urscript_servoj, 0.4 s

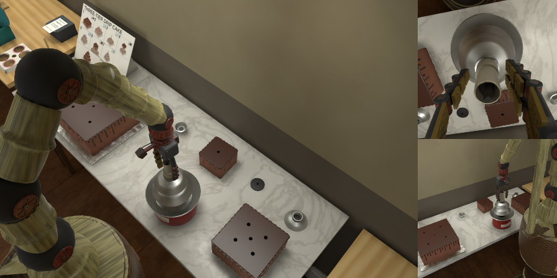R joints -17 3 35 112 1 29 16, 443 130 286, 0 1 -100, 0 100 1, 61. Torso joints 399. Base. Camera 145 -493 1356, 36 48 -80, 78 -62 -2
servoj([-0.2980, 0.0586, 0.6048, 1.9582, 0.0171, 0.5090, 0.2829])
rq_move(138)
set_torso([0.399])
set_base([0.000, 0.000, 0.0000])

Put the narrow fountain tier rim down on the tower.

servoj([-0.2915, -0.0439, 0.5081, 1.9684, 0.0127, 0.7036, 0.2816])
set_base([0.000, 0.000, -0.0001])
